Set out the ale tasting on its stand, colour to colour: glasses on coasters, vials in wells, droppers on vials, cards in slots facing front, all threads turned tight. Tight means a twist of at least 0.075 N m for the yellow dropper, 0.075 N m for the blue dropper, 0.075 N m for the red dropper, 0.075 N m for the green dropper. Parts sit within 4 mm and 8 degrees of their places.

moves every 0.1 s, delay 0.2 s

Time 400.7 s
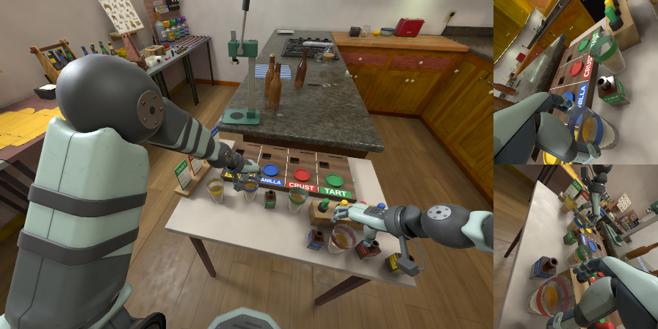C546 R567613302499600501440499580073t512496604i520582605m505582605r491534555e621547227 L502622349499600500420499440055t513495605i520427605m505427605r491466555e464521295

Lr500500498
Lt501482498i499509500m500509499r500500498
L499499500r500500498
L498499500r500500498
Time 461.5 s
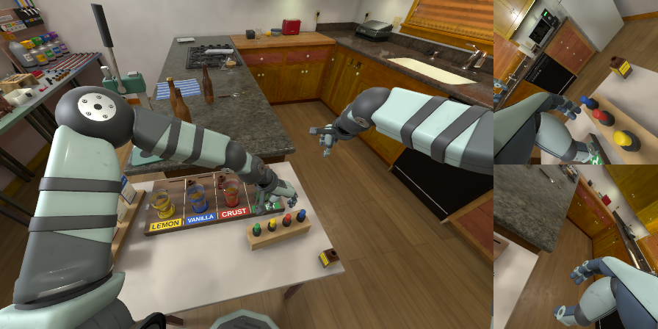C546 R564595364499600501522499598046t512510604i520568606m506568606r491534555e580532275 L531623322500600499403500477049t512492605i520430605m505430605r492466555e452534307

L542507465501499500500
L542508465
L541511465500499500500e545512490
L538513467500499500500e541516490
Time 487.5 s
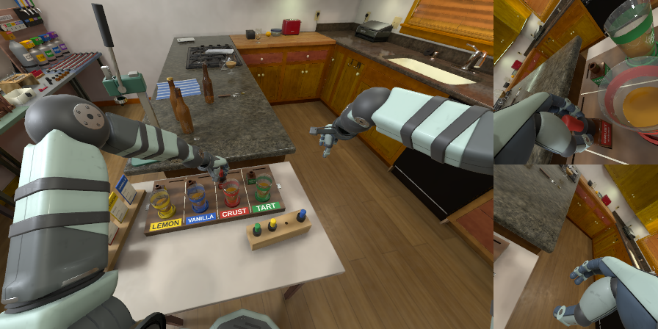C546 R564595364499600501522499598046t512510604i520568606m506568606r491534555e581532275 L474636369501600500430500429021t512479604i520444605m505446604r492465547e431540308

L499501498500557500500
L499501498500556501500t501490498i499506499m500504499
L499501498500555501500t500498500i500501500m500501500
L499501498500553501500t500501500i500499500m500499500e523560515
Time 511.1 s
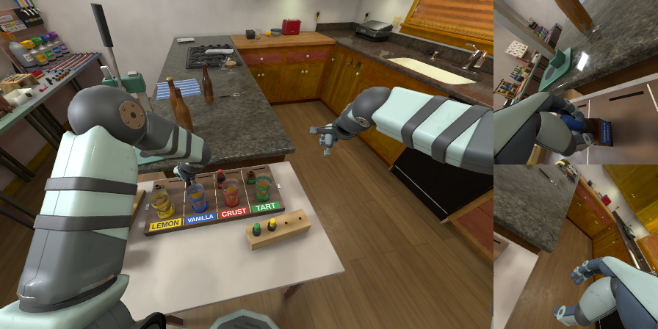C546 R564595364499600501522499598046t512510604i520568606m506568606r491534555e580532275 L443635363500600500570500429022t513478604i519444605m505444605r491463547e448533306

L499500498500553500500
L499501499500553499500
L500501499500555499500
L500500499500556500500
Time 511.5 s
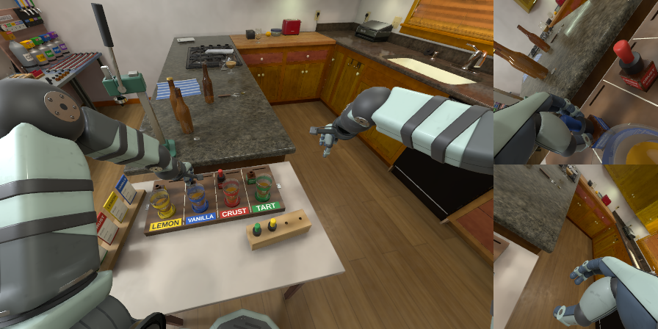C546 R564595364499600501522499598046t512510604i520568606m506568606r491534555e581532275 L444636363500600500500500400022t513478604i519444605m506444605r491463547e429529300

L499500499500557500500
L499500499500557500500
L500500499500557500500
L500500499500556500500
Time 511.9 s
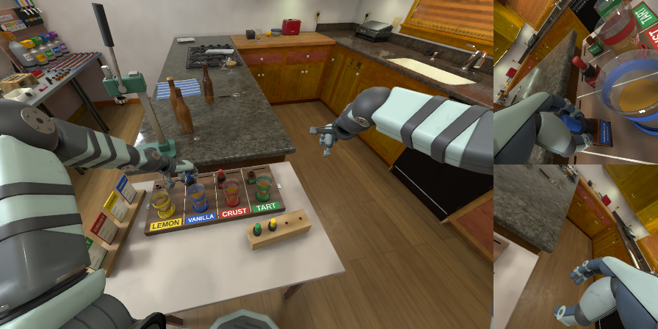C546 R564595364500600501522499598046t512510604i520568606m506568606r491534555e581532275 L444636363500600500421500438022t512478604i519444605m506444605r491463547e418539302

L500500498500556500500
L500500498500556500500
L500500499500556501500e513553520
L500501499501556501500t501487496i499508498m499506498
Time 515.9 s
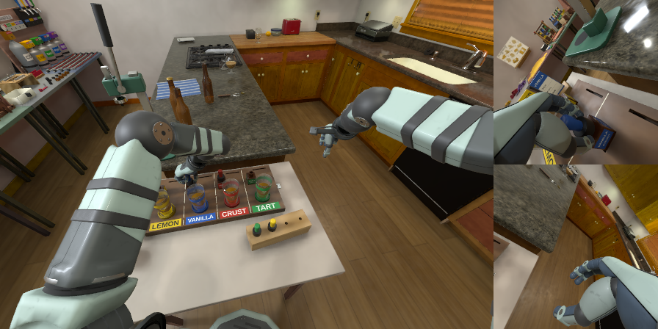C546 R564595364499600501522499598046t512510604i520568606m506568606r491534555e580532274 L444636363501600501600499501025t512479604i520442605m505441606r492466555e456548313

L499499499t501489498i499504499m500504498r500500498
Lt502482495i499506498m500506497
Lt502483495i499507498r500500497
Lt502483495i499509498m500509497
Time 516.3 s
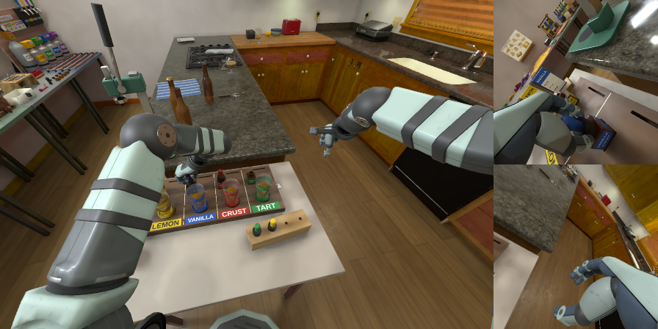C546 R564595364499600501522499598046t512510604i520568606m506568606r491534555e581532275 L444636363501600500600499502023t512479604i520443605m505443605r492466555e457548314

L500499498500503500500r500500498
L500500498500517500500t501485496r500500498e496488496
L500500498500533500500r500500498
L499500498500546500500
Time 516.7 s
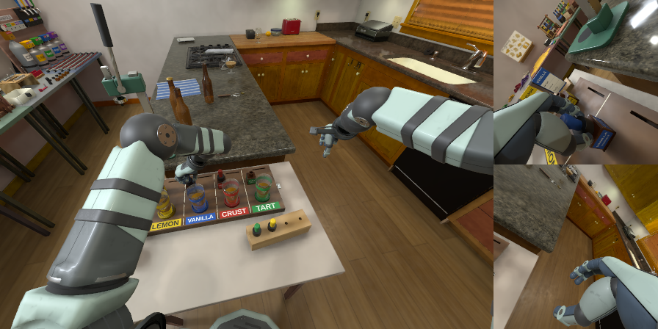C546 R564595364499600501522500598046t512510604i520568606m506568606r491534555e580532274 L444636363500600500600500498022t513478604i520443605m505443605r492466552e455546313

L499500499500553500500t501484495r500500498
L500500499500555500500
L500500499500555499500
L500500499500555499500r500499498
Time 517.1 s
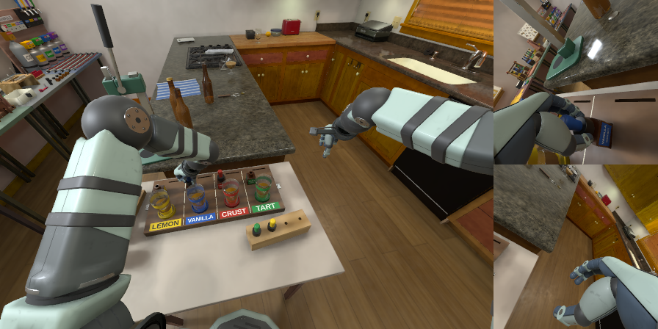C546 R564596364499600501522499598046t512510604i520568606m506568606r491534555e580532275 L443636363500600500577500436022t513478604i520444605m505444605r492466550e444535307

L500500499500554500500
L500500499500553500500
L500500499500554500500
L500500499500555499500r500499499
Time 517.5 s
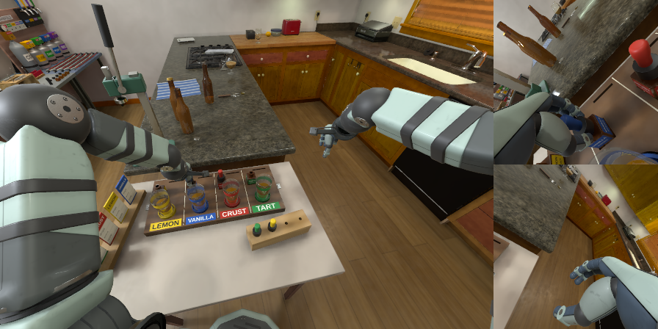C546 R564596364499600501522499598046t512510604i520568606m506568606r491534555e581532275 L444636363500600499509499400022t513478604i520444605m505444605r492465548e424532300

L501500499500556499500e476520499
L501500499500557500500
L501500499501557500500
L501500499501556500500
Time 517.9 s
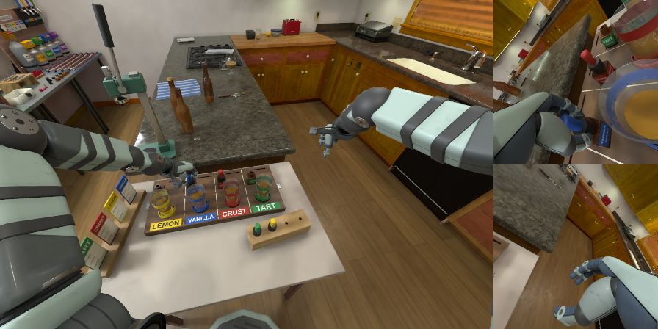C546 R564595364499600501522499598046t512510604i520568606m506568606r491534555e581532275 L444636363500600499444500417022t513478604i520444605m505444605r492465547e414536298

L501500498500556500500
L501500498500556500500
L501500498500556500500
L501500498500556500500
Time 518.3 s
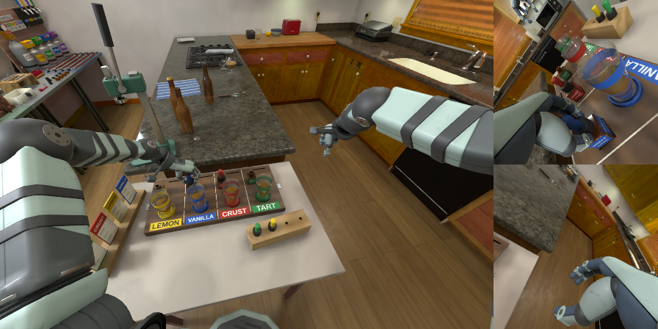C546 R564595364500600501522499598046t512510604i520568606m506568606r491534555e581532275 L444636363500600500400500495022t513478604i520444605m505444605r492464547e418550307

L501500498500556501500t501486496i499507498m500506498r500499500e526547520
L501500498500556501500t500494498i500503499m500503499
L502500497499555500500t500501500i500499500m500499500r500501500
L502500497499550500500r500501500e536525509
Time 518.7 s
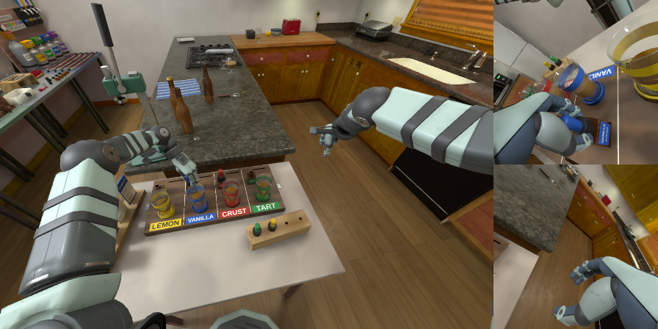C546 R564595364500600501522499598046t512510604i520568606m506568606r491534555e581532275 L443636363499600501428499569022t513478604i520444605m505443605r492464547e427568315

L502500497500543501500t500501500i500499500m500499500e531508507
L502499497500531501500i500499500m500499500
L501499497500519500500t500502500i500498500m500498500
L500499497500506500500t500506500i500494500m500494500r500500502
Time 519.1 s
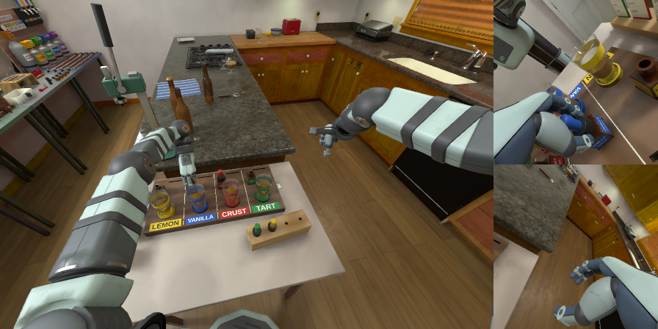C546 R564596364499600501522500598046t512510604i520568606m506568606r491534555e581532274 L443636363499600500481500598025t513480604i520442605m505442605r492465547e437573317

L500499497500494500500t500506500r500501504
L500498498501480500500t500504500m500496500r500501506
L501498497501468500500t500501500r500502505
L501498497500457500500r500501505
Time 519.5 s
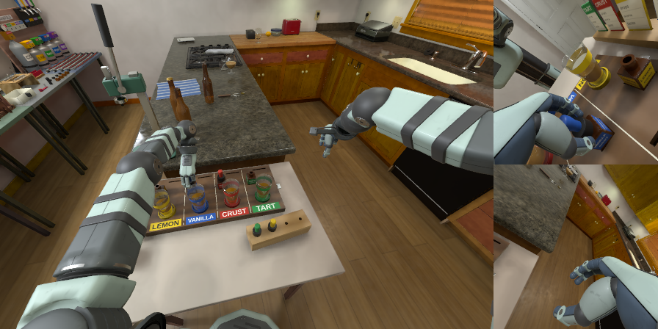C546 R564595364499600501522499598046t512510604i520568606m506568606r491534555e581532274 L443636363499600500494500600034t513484604i520437605m505437605r492465548e439574318

L500499497500449500500r500500503
L500499498500445500500
L500498498500444500500
L501498498500444500500
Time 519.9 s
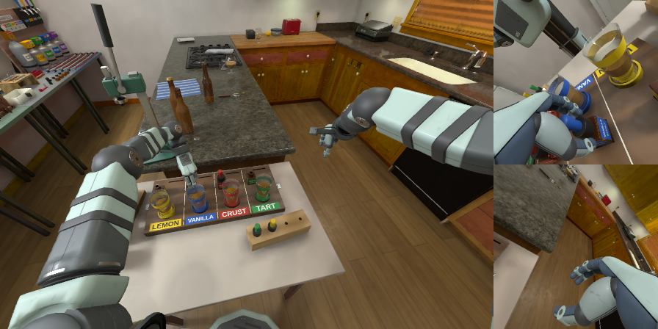C546 R564596364499600501522499598046t512510604i520568606m506568606r491534555e581532274 L443637363499600500432499574037t513485604i520436605m505436605r492467555e425563314

L502498498501444500500
L502499498501444500500
L501499499501444500500
L501499499500444500500e480481477
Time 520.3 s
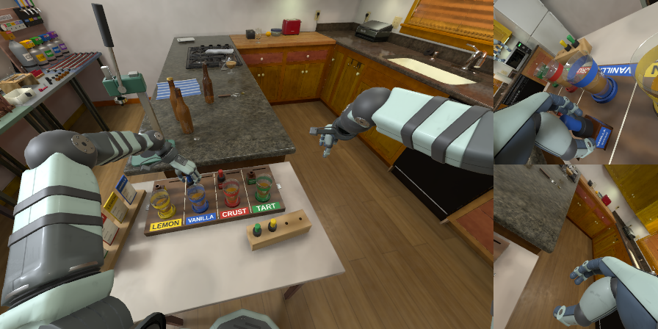C546 R564596364499600501522499598046t512510604i520568606m506568606r491534555e581532275 L444636363499600500400499501037t513485604i520436605m505436605r492466555e414548304

L501499499500444500500
L501499499501444500500
L501498500501444501500
L501498500501445501500
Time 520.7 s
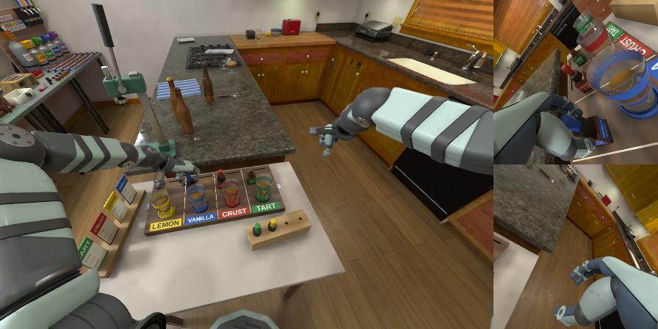C546 R564595364500600501522499598046t512510604i520568606m506568606r491534555e581532275 L444637363500600499424499435037t513485604i520436605m505436605r492466555e408542297

L501499500501446501500
L500499500501446500500
L500499500500446500500
L500499500500445500500
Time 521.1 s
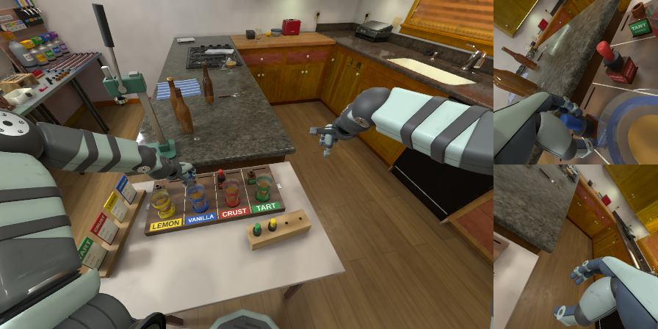C546 R564595364500600501522499598046t512510604i520568606m506568606r491534555e581532275 L444637363500600500503500400037t513485604i520436605m505436605r492466555e420535301

L501499499500444500500
L501499499501443501500e548522521
L500500499500443501500
L499501498500447500500t500496500i500504500m500504500e543528515
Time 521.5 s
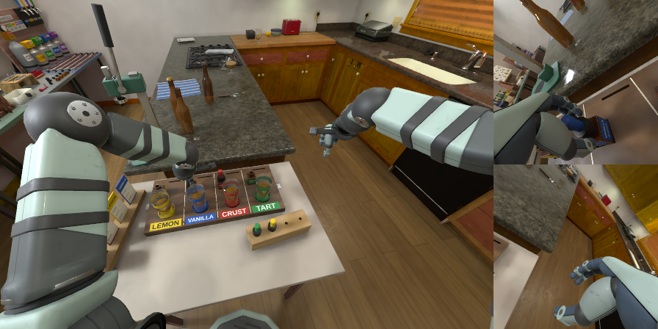C546 R564596364499600501522499598046t512510604i520568606m506568606r491534555e581532275 L443636363500600499566499425037t513485604i520436605m505436605r492466555e437537307

L500500498500454500500t500495500i500505500m500505500e542524509
L501499498501469500500i500505500m500505500
L501499498500486500500t500496500i500505500m500505500e517510502
Lt500497500i500505500m500505500
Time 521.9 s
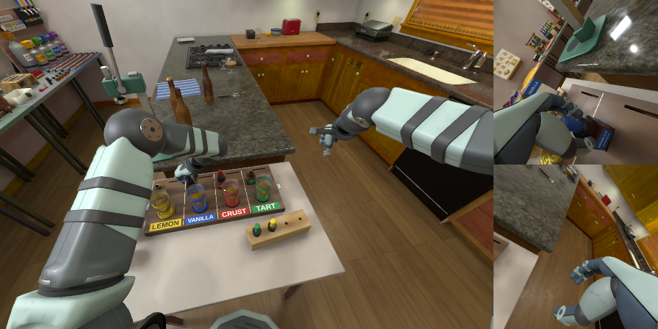C546 R564596364499600501522499598046t512510604i520568606m506568606r491534555e581532275 L444637363500600500600500496030t513482604i520440605m505440605r492466555e456548313

Lt500497500
Li500501499m500501499
Lt501490498i499504499m500503498r500500499
Lt501484496i499506498m500506497r500500497
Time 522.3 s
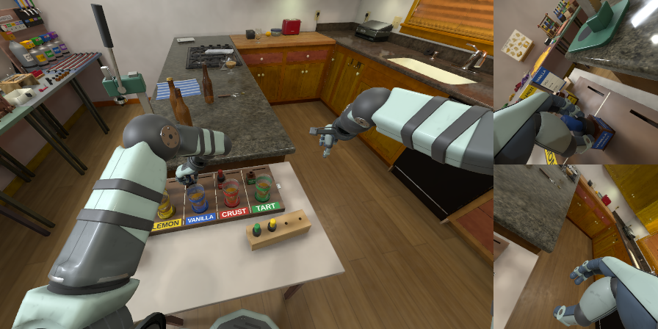C546 R564596364499600501522499598046t512510604i520568606m506568606r491534555e581532275 L444637363500600500600500502025t513481605i520443606m505443606r492466555e457549314

L499499499t501483495i499508498
L499499499i499509498m499508498
Lt501490498i499507499m499506499r500500498
Lr500500498
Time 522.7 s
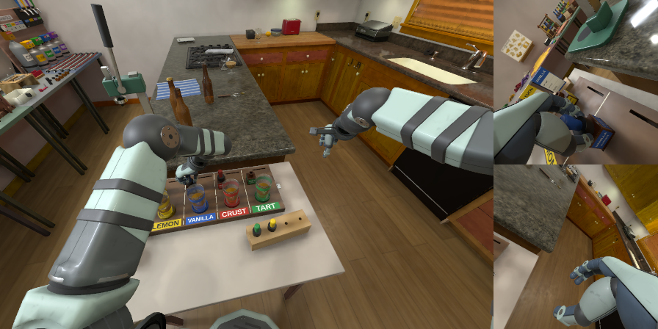C546 R564596364499600501522499598046t512510604i520568606m506568606r491534555e581532275 L444637363500600500600500502022t513478604i520443605m506443605r492466553e457549313

Li499507498m500506498r500500498
Lt501489497r500500498
L500500499500504500500
L500500499500518500500m500504498r500500498
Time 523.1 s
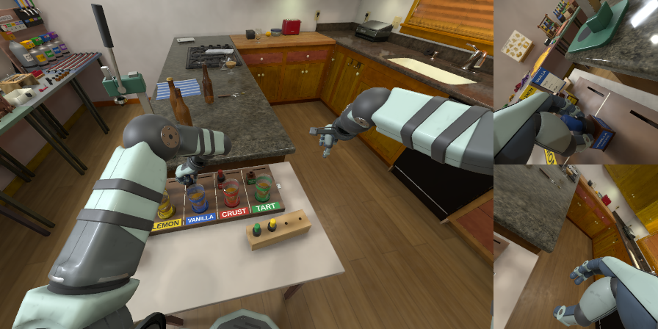C546 R564596364499600501522499598046t512510604i520568606m506568606r491534555e581532275 L444637363500600500600500502023t513479604i520444606m505444605r492466551e457549314

L499500499501534500500
L499500499501546500500
L499500499500552500500t501488497r500499499
L500500499500554499500
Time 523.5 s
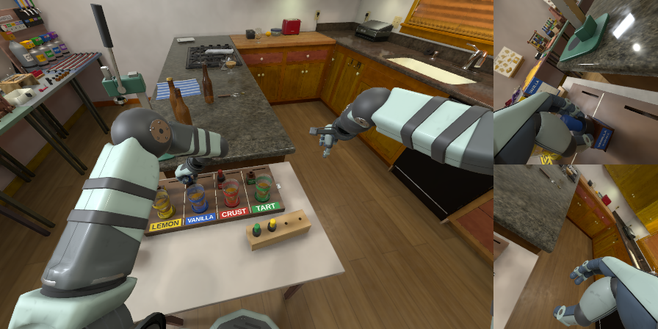C546 R564596364499600501522499598046t512510604i520568606m506568606r491534555e580532275 L443637363500600500595500469023t513479604i520444605m505444605r492466548e451541310

L500500499500554499500t501487497m500505499
L500500499500554500500t501485496i499507498r500499499
L499500500500553500500t501483495i499508498m500507498
L500500500500553500500
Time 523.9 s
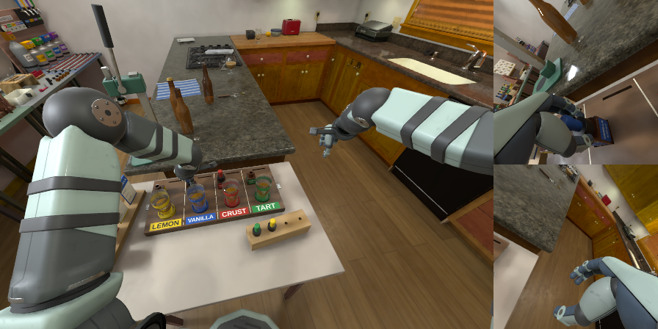C546 R564596364499600501522499598046t512510604i520568606m506568606r491534555e581532275 L443637363500600499546499411022t513479604i520444605m505444605r492465548e434532304

L500500499500554500500r500499500
L500500499500556499500e463517492
L500500500500556499500
L500500500501556500500
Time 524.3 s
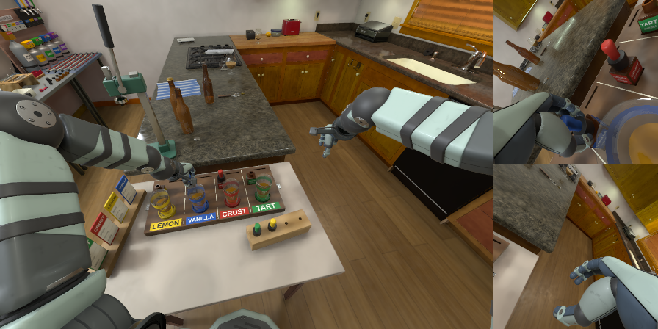C546 R564596364499600501522499598046t512510604i520568606m506568606r491534555e581532275 L444637363500600499471499404022t513478604i520444605m505444605r492464547e416535299

L500500499501555500500
L500500499500552500500
L500500499500548500500
L500500498500544500500t496485496i498510498
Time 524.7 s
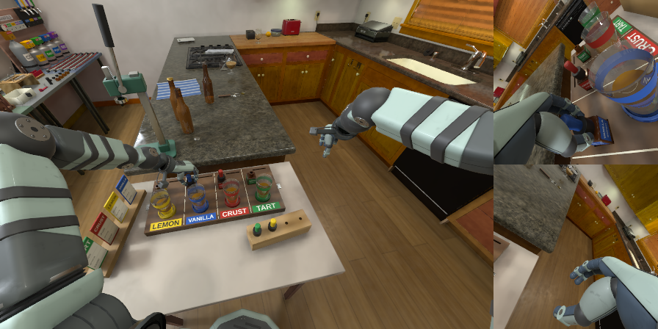C546 R564595364499600501522499598046t512510604i520568606m506568606r491534555e581532275 L443637363500600500412500453021t516478604i520443605m505445605r492464547e414544303

L500500497500541500500
L501500496500537501500t491486496i499512497m501505498
L501500496500534501500t492491498i500510498m501503499
L500500495499531501500t494497500i500504499m501500500
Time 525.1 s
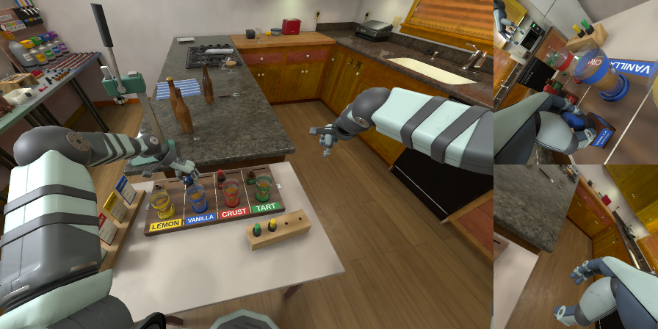C546 R564596364500600501522500598046t512510604i520568606m506568606r491534555e581532274 L443637363500600501401500513019t523476604i519441606m504447605r492464547e419554309

L500500495499528500500t500501500i500501500m500497501
L500501496499524500500i501500500
L500502497499519501500t501501500i501499500m499497501
L501501498500514501500t500501499m499497500
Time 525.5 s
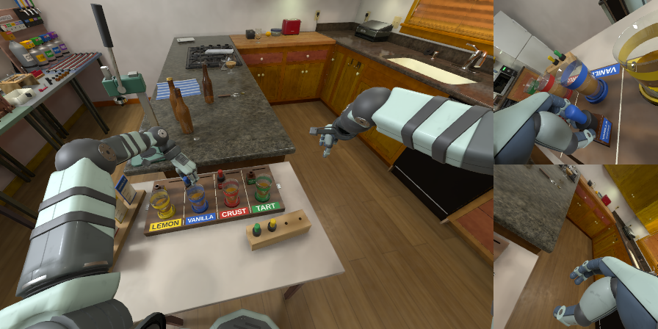C546 R564595364499600501522499598046t512510604i520568606m506568606r491534555e581532275 L443636363500600501415500553021t520478604i518441606m505447604r492464547e423564313

L501500498500509500500t500503500i500498500m499496500
L501499498500505500500t498507500i500495499m500490500r500501502
Lt495507500i500495499m501492500r500501504
Lt494504500i500498499r500501504
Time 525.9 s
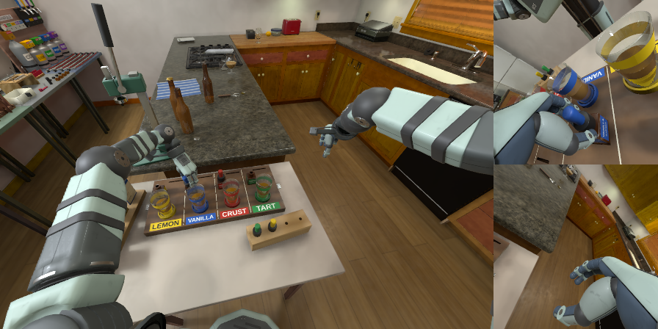C546 R564596364499600501522499598046t512510604i520568606m506568606r491534555e581532274 L443637363499600500426499568025t521479604i519439606m504444605r492464547e425568314

Lt494502500m501498500r500501505
Lr500501504
Lr500501504
L502499497
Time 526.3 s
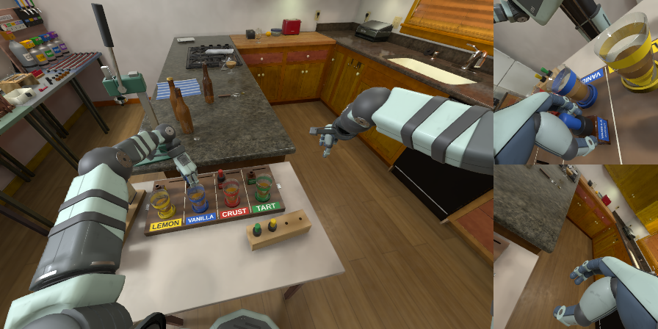C546 R564595364500600501522499598046t512510604i520568606m506568606r491534555e581532275 L443637363499600500427500569037t515485604i519435605m505436605r492465552e425568315

L503498497
L502498497
hold
hold
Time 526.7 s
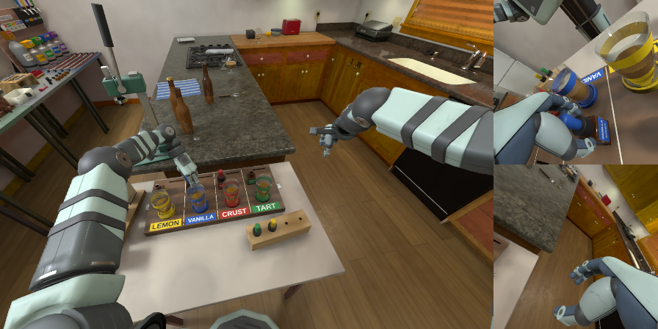C546 R564595364500600501522499598046t512510604i520568606m506568606r491534555e581532275 L444637363499600500427499569037t513485604i519435605m505436605r492466555e426568314

L501488498
L501475498t499502500i500499500m501498500
L501459497
L505452495500497500500
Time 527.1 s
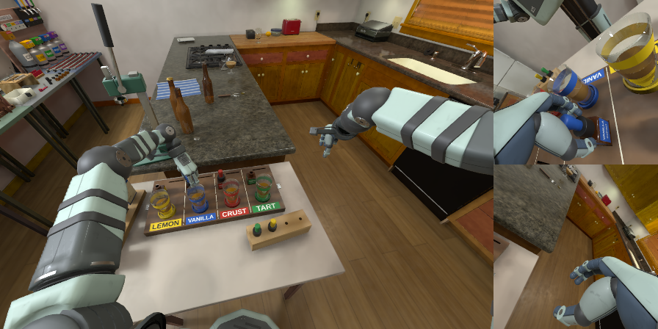C546 R564596364500600501522500598046t512510604i520568606m506568606r491534555e581532274 L444634363499600500427499569037t513485604i519435605m505436605r492466555e425564314

L522463487500486500500
L539481476500475500500
L550493469500468500500
L552496468500466500500
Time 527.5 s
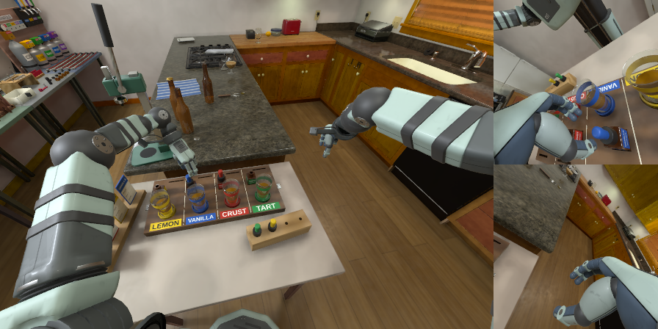C546 R564595364500600501522499598046t512510604i520568606m506568606r491534555e581532274 L449619360499600500419499558040t513487604i519435605m506434605r492466555e425546309

L552498468500465500500
L552500468500465500500
L551500468500466499500e520470478
L551500469500466499500e522475479
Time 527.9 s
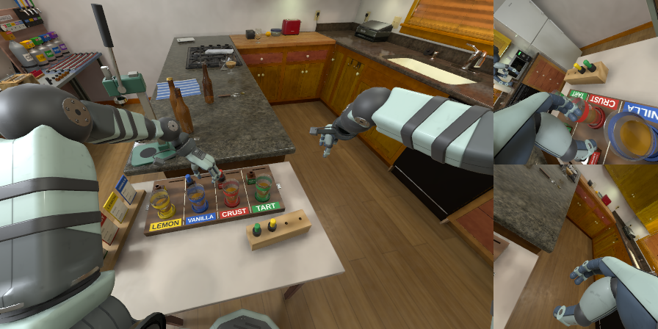C546 R564595364499600501522500598046t512510604i520568606m506568606r491534555e580532275 L470617348499600501401499513040t513487604i519435605m506434605r492466555e435525299

L551500469500466500500
L552500469500466500500
L552500469500465500500
L552501469500465500500
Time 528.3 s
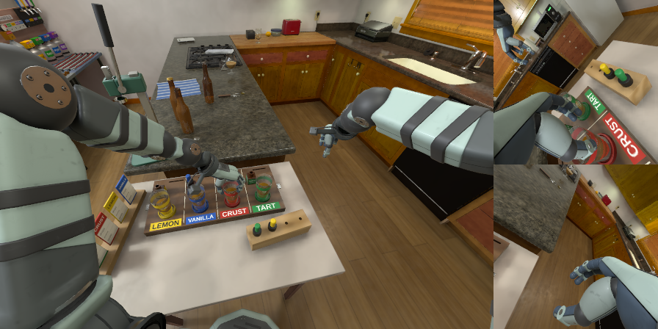C546 R564595364500600501522500598046t512510604i520568606m506568606r491534555e581532275 L492618335499600500407499464040t513487604i519435605m506434605r492466555e448515289

L551504470501466499500e568495467
L548508471501468499500e560503472
L536512478500475499500e541510488
L521514487500484499500e525513502
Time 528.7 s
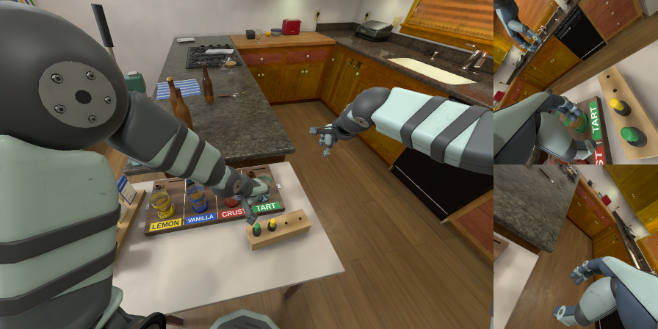C546 R564595364499600501522499598046t512510604i520568606m506568606r491534555e580532275 L512620323499600500435499424040t513487604i519435605m506434605r492466555e474512276

L508510495e512510507
L501504499500498499500
hold
hold
